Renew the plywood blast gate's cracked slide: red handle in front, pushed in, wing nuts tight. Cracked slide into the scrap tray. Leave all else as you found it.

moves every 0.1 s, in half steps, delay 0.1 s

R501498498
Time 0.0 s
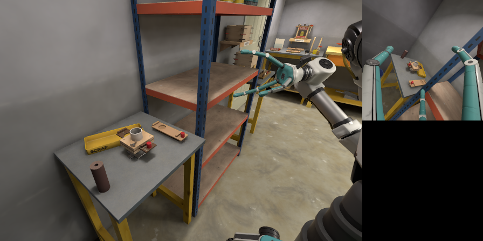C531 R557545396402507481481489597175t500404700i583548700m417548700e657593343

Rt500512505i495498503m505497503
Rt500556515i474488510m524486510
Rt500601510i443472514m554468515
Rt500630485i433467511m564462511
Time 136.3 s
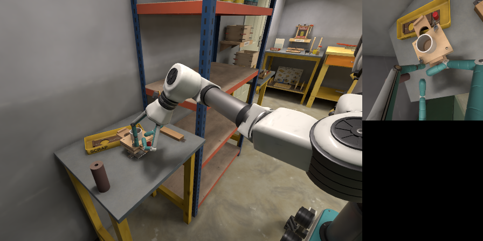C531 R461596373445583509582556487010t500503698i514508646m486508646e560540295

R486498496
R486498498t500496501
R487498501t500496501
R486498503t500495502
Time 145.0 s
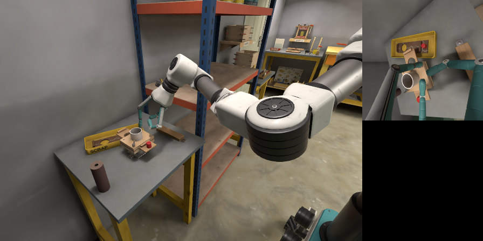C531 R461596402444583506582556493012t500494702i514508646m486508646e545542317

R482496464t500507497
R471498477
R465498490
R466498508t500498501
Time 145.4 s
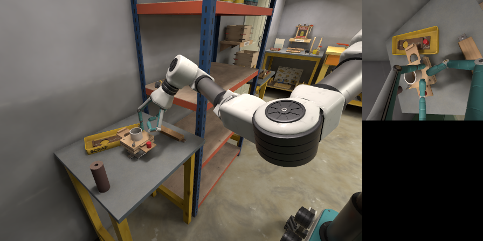C531 R460596397444583506583556493011t500505698i514508646m486508646e547541314

R473496523t500496502
R486498533t500494503e478494538
R500498541t500491504
R519498543t500491503
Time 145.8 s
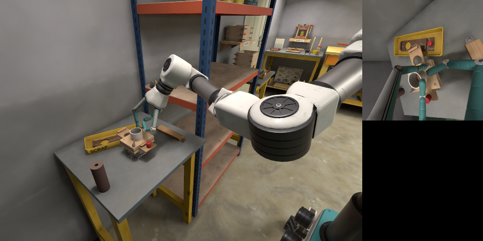C531 R456596398445583505583556493012t500506697i514508646m486508646e545541317

R533498531t500496501
R538496512
R539496495
R533496477t500504499
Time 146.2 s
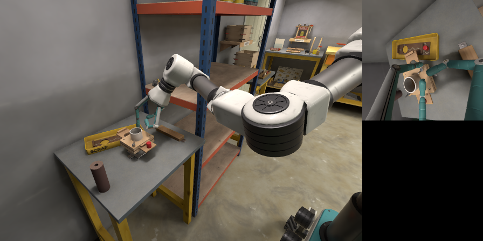C531 R459596403444583505583556493012t500495701i514508646m486508646e544541319

R522496468t500505498
R505496463t500507498
R488496460t500507498
R475496472t500505498
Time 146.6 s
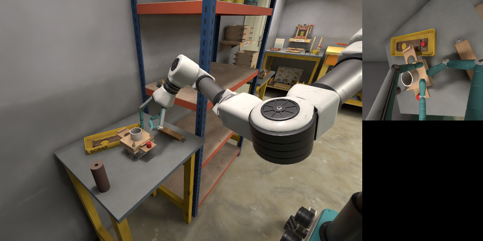C531 R462596400444583506583556493009t500499700i514508646m486508646e547542314

R466496484
R464496502t500499500
R470496520t500497501
R482498532t500494503
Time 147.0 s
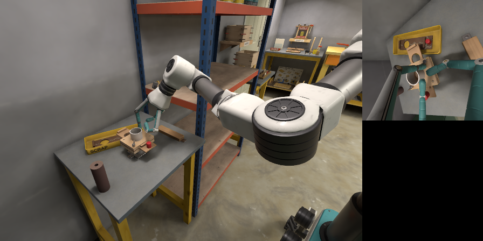C531 R458596397445583505583556493012t500506697i514508646m486508646e546541314

R495498539t500493503
R514498540t500492503
R528498536t500495502
R538498518t500498501
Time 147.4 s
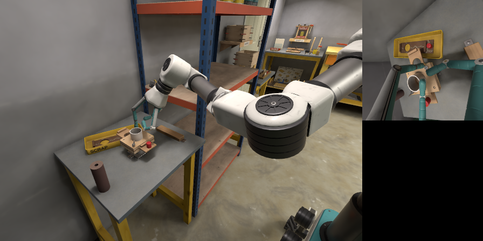C531 R456596402444583505583556493010t500498700i514508646m486508646e544541319

R540496502t500501500e506502490
R536496482t500503499
R525496471t500505498
R510496465t500506498
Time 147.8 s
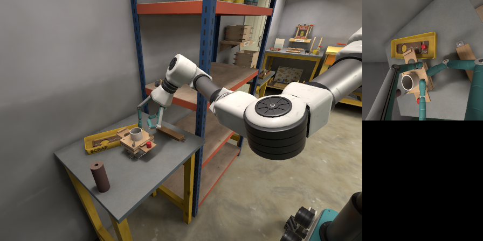C531 R461596403444583505583556493012t500494702i514508646m486508646e545542317

R496496464t500507497
R489496469t500506498
R487496479t500504499
Rt500501500
